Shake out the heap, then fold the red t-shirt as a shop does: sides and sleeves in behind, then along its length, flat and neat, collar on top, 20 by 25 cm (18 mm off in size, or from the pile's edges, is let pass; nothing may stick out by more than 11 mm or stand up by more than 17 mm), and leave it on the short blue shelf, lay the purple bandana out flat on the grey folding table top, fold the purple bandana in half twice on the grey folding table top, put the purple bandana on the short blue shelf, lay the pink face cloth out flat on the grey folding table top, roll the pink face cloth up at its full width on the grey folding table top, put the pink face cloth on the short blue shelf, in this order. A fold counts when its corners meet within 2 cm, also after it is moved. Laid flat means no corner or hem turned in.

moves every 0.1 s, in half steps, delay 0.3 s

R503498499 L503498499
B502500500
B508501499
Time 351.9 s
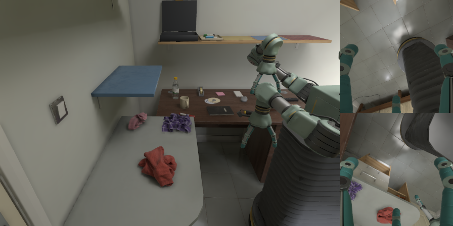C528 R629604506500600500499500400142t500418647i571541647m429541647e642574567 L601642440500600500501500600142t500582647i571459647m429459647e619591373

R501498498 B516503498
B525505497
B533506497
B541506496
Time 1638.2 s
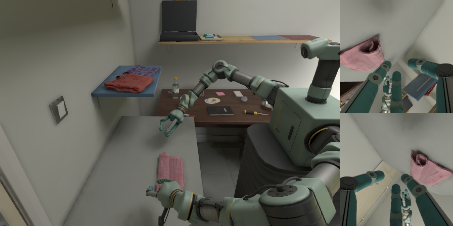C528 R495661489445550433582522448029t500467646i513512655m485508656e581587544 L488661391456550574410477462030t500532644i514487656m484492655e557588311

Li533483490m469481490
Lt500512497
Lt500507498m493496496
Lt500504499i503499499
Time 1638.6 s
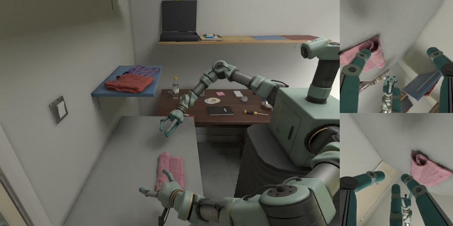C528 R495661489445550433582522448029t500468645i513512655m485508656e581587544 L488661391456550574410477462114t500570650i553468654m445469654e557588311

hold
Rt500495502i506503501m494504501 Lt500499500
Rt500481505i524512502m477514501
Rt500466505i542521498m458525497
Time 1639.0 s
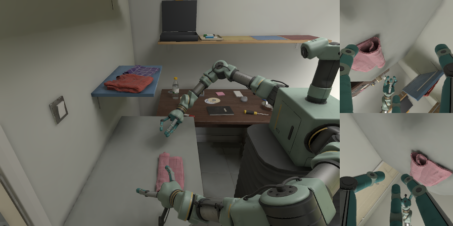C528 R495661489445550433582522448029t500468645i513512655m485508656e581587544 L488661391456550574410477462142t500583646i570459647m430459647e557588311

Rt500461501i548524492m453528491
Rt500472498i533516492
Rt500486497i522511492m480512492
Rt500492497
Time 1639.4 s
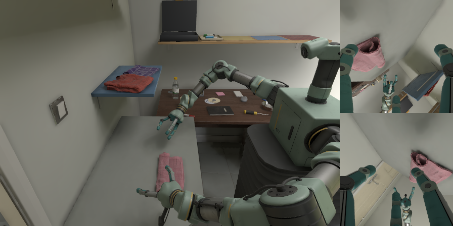C528 R495661489445550433582522448072t500449650i534522657m465520657e581587544 L488661391456550574410477462142t500582646i571459647m429459646e557588311

hold
hold
Rt500499500
R502496501499502497500t500513500i493496499m507496499e495504497 L503498499502500496500t500491500i493504500m508505500
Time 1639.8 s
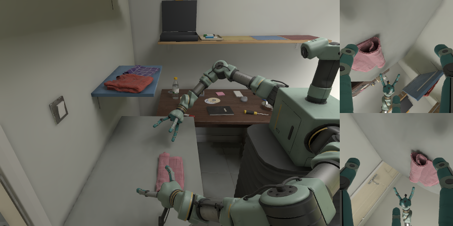C528 R495661489445550433582522448142t500420647i569540648m430540648e581587544 L488661391456550574410477462142t500582646i571459647m429459646e557588311

R500496500496504491500i490494499m510494499e493504496 L503498499506496489500t500487500i489506500m511506500e492500511
R500498500490510481500t500511500m509495499 L500498500509490480500t500489500m510506500e491496513
R500500500483514473500t500507500i491495500m509495500e487504491 L500498500512486470500t500492500i491505499m510506500
R497500501480518466500t500506500i490494500m511494500e486500488 L500500500515482465500t500494500i491505500m510506500e485490524
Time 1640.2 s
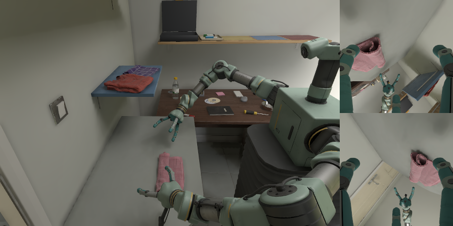C528 R495661489445550433582522448142t500421647i569540648m431540647e581587544 L488661391456550575410478462142t500579647i569460647m431460647e557588311

R497498501479518463500t500505500i490494500m511494500e486504488 L500498500517482461500t500495500i490506500m510506500e486488522
R497498501477520462500t500505500i490495500m510494500 L499500497518480459500t500495500i490506500m510506500e487496520
R497498501477520462500t500506500i490494500m510494500e484504487 L499498497516480459500t500494500i490506500m510506500e486492522
R499500502477520462500t500507500i490494500m510494500e485510490 L499500497516480459500t500492500i490506500m510506500
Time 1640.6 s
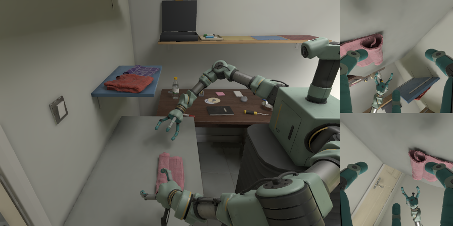C528 R495662489447552433580503440110t500435647i554531647m446531647e581587543 L488662391459552575411496454110t500565647i555468647m447469647e556586313

R499500502477518462500t500508500i490494500m510494500e487512491 L498500499516480459500t500491500i490506500m510506500e487498520
R499500502477518462500t500509500i490494500m510494500e485514490 L500500500518480459500t500491500i490506500m510506500
R497498501477520462500t500509500i490494500m510494500e485514490 L500500500518480459500t500492500i490506500m511506500e491506513
R497500501478520461500t500508500i489494500m510494500e487516491 L501500498518480459500t500491500i489506500m511506500e489512512
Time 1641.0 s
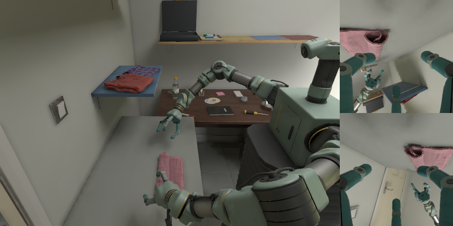C528 R494662489451554432572481433090t500442647i544525647m457525647e579587542 L488662390463554575418519446089t500558647i544475647m457475647e555584315

R497500501480520462500t500511500i489494500m511494500e489518492 L499500497518480459500t500489500i489506500m511506500e491514509
R497500501478520461500t500512500i489494500m511494500e488522493 L499500497516480459500t500488500i489506500m511506500e490516510
R499500502477520462500t500512500i489494500m511494500e489524494 L499502497516480459500t500488500i489506500m511506500
R499500502477520462500t500513500i489493500m511494500e489526494 L500500500516482459500t500487500i489507500m511506500e492520507
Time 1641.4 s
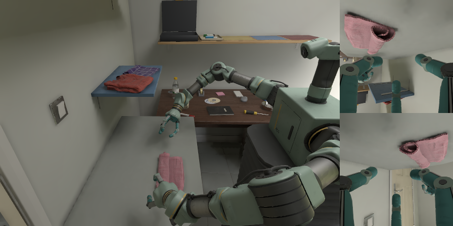C528 R494663490456555429555455430061t500454647i530518647m470517647e578589541 L487662391468555577434545440060t500545647i530483647m471483647e554584317

R500500500477520462500t500513500i495497500m505497500e488526493 L500500500518482459500t500487500i495503500m505503500
R500500500477520462500t500513500i495497500m505497500e489530494 L500500500518480459500t500487499i494503499m504503499e495526502
R500500500477520462500t500512500i496498500e491532495 L501500498518480459500t500492499i498501499e495526502
R500500500479518463500t500504498i491495497m508495497e491534495 L501500498516480459500t500497498i492505497m508505497e495528502
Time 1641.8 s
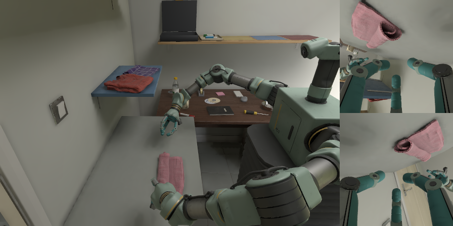C528 R493663490459555427538438431035t500468647i519511647m481511647e577592540 L487663390472555578452562438033t500532647i519489647m482490647e553586318

R500500500480520462500t500503499i498499499m501499499e492532493 L501502498515480460500t500498500i498501500m501500500e496528500
R498504499483520461500t500505498i495497497m505497497e490528492 L500504500511478458500t500497501e495522504
R498508499485522460500t500510497i490494495m510494495e489524492 L500510500509476459500e493518508
R496512498490524460500t500499501i501501501m499501501e485522485 L500514500504476459500t500499500i499501500m501501500e489518512
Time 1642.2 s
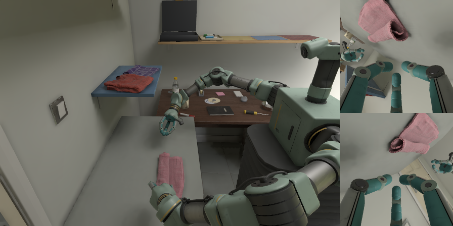C528 R493663490463554424515423438016t500482647i513508647m487508647e576596541 L487664390476554581476577441017t500520646i514492646m487493646e553590317

R496512498493524459500t500501499i498499499m502499499e481512485 L499516502502476458500t500495497i492505496m508505496e490516515
R496514498493524459500t500497502i506504503m494504503e480508482 L499516502502476458500t500498500i501500500m499500500e489516517
R496512498493524459500i505503502e479512480 L499516502502476458500e488516518
R497514496491524458500t500498502 L499516502502476458500e489520517
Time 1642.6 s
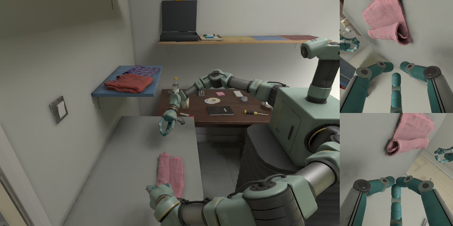C528 R492665490466556424485417446005t500486645i508504644m492505644e575600540 L486666390479556580506583444014t500517646i512493646m488493646e552592317

R498514495491524458500 L498516504502476458500e488522518
R498516495491524458500e477514476 L500516504502476458500e485524519
R498514495493524459500e476518473 L500516504502476458500e489520521
R498516495493524459500e479524475 L500516504501476460500e486524522
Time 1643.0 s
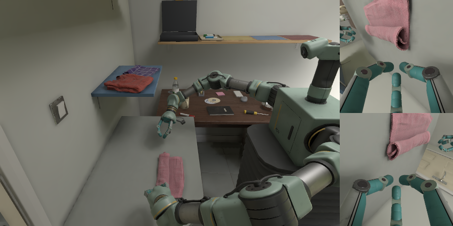C528 R491668490470560426458422454014t500485647i513507646m487507646e573601538 L486669391482560578534579448014t500515647i513493646m487493646e551595319

R498516495493524459500e476522473 L501516507502476458500e487526520
R499516493493524459500 L501518507502476458500e488532518
R498516492493524459500e476526469 L501516507502476458500e489532521
R500516491493524459500 L501518507502476458500e490536522
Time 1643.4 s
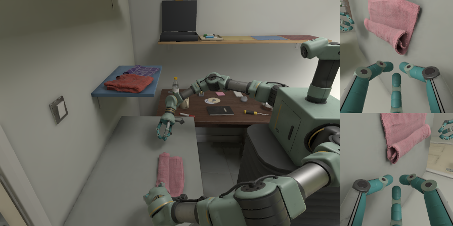C528 R490671489474562426438431464014t500484647i513508646m487507646e570603534 L486672391486562577556569454014t500515647i513493646m487493646e549597321

R499518490493524459500 L500518509501476460500e487530527
R501520489491524458500 L501518510501476460500
R500520488491524458500 L501518510502476458500
R500520487492524461500e478536461 L502518513502476458500e484530534
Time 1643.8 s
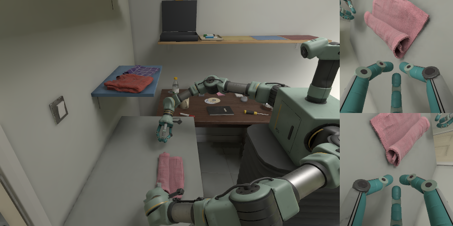C528 R490675488479565427417449478015t500484647i513508646m487507646e567606531 L485676393491565576579551466014t500515647i513493646m487493646e548602324

R500520487493524459500e477542458 L500518512502476458500
R501520485493524459500e479540455 L502518513502476458500
R501520485493524459500e476544448 L502518513502476458500
R504518484492522464500e478542452 L502516513502478462500
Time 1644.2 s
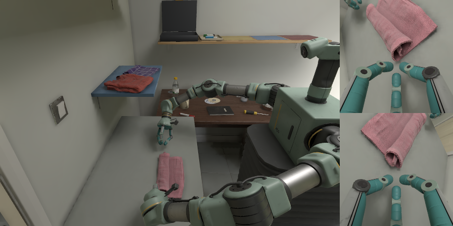C528 R489678487484565426406467491015t500484647i513508646m487507646e563610525 L485679394496565576592533477014t500515647i513493646m487493646e546605328

R505516487494518469500e483546456 L502514513501482469500
R506510489495512479500e488536464 L504510509500488479500
hold
hold
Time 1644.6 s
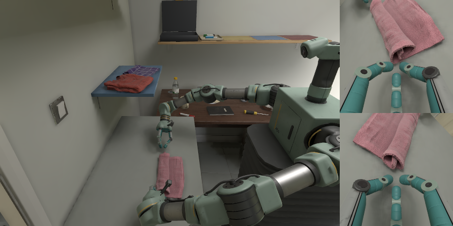C528 R489683484490565424401493507015t500484647i513508646m487507646e560615519 L485683397502565576599507492014t500515647i513493646m487493646e544609334

hold
R506496497500500500500 L504496500500500500500
hold
hold
hold
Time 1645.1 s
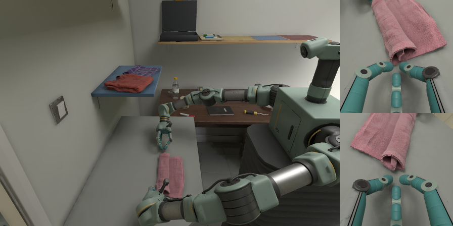C528 R489684483491564424401500511015t500484647i513508646m487507646e559619516 L485684398503565576600500495014t500515647i513493646m487493646e543611336

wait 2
R508494498
R511494497
L504496500
hold
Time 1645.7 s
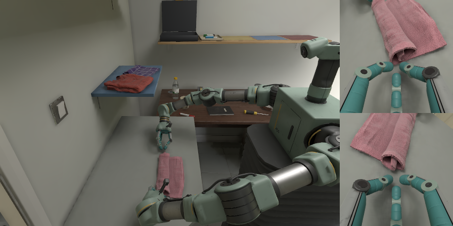C528 R489684483491564424401500511015t500484647i513508646m487507646e559619516 L485684398503565576600500495014t500515647i513493646m487493646e543611336

hold
hold
Lt500505498i496502500m504502500
hold
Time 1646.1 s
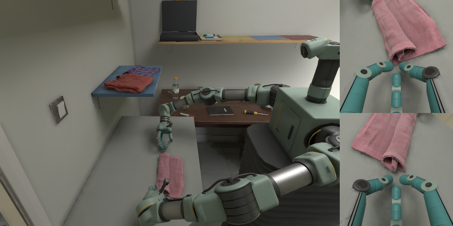C528 R489684483491564424401500511015t500484647i513508646m487507646e559618517 L485684398503565576600500495014t500515647i513493646m487493646e543611336

Lt500506499i496502500m504502500
Lt500509501
Lt500510501
Lt500510501
Lt500509501
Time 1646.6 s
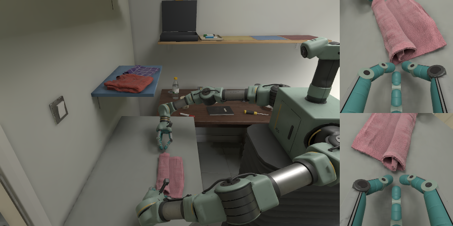C528 R489684483491564424401500511015t500484647i513508646m487507646e559618517 L485684398503565576600500495013t500521645i510495646m490494646e543611336

hold
hold
hold
Rt500492499i495497500m504497500 Lt500501500
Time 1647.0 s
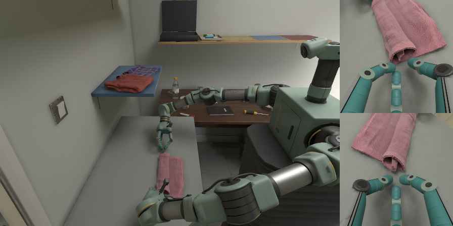C528 R489684483491564424401500511015t500484647i513508646m487507646e559618517 L485684398503565576600500495020t500533647i509495646m491495646e543611336

Rt500493499
Rt500491499m504498500
Rt500489501
Rt500489501
hold
